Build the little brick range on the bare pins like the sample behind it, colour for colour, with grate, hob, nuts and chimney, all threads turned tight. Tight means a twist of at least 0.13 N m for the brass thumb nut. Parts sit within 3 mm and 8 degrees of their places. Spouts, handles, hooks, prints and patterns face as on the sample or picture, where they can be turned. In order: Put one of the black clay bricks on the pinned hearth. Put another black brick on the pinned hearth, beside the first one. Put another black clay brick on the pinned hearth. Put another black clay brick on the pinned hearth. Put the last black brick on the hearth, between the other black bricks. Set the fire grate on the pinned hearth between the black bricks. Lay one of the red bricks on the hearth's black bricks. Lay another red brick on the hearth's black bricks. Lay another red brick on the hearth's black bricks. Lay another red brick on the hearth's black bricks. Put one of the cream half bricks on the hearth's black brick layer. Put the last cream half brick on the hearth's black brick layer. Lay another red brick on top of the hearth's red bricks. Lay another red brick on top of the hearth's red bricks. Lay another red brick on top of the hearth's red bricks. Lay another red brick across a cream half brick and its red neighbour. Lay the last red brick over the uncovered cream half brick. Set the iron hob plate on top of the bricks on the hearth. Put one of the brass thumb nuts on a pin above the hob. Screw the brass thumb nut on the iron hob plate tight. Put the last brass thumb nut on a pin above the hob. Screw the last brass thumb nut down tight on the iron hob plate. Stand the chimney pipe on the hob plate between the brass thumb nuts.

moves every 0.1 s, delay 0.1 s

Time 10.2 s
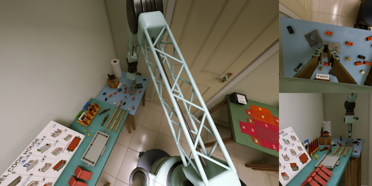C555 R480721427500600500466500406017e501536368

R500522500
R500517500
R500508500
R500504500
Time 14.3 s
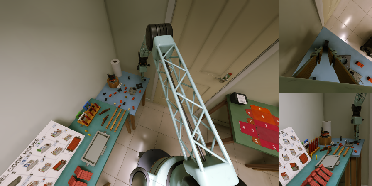C555 R506730465500600500511499401026e522563382

hold
hold
hold
hold
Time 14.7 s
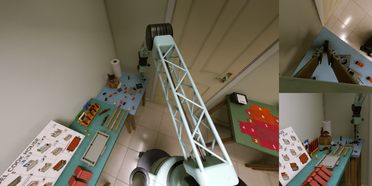C556 R506730465500600500511499401016e522563382

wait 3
R500498500
R498491498500501500500
R494480495500502500500
R484466487500506500500
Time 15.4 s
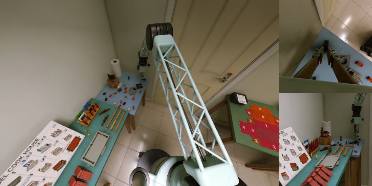C556 R505728465500600500511500401016e521559381

R474458477500509500500
R462465467499513500500
R454480461498515500500
R451495459497516499500
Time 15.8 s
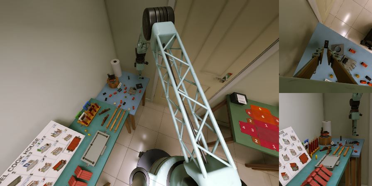C555 R494713455499600502496502400016e512542374

R452498459498516500500
R454500461498515500500
R459501464498514501500
R469502473498510501500
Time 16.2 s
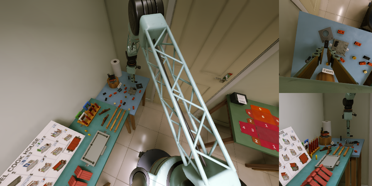C555 R474712438501600501474501404016e498536367

R480502482499506501500
R491502492499503501500
R497503498
hold
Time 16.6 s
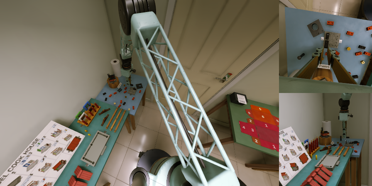C555 R467713432500600501465501406016e494535365

R500501500
hold
hold
R500502500
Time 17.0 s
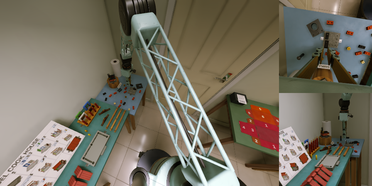C555 R467714432500600500466500406016e494535365

R500504500
R500506500
R500507500
hold
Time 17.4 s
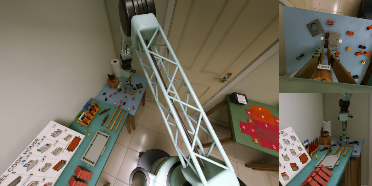C556 R467715432500600500466500406016e494537366

R500502500
hold
hold
R500504500
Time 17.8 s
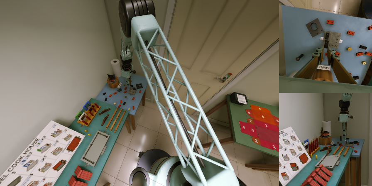C555 R467716432500600500466500406016e494537366

R499508500
R499514500
R500517501
R500520501
